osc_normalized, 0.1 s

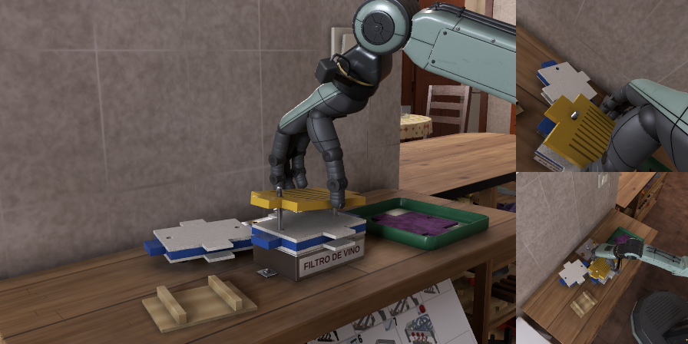R 463 394 111, 0 0 -100, 92 40 0, 94, tips 19 0 149, 27 113 150, 5 113 150, -16 107 145. Camera -241 657 286, 95 -25 -19, -26 -96 -3

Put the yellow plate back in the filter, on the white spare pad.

[0.000, 0.000, -0.056, 0.000, 0.000, 0.000, -0.38, 0.000, 0.000, 0.000, 0.000, 0.000, 0.000, 0.000, 0.000, 0.000, 0.000, 0.000, 0.000]
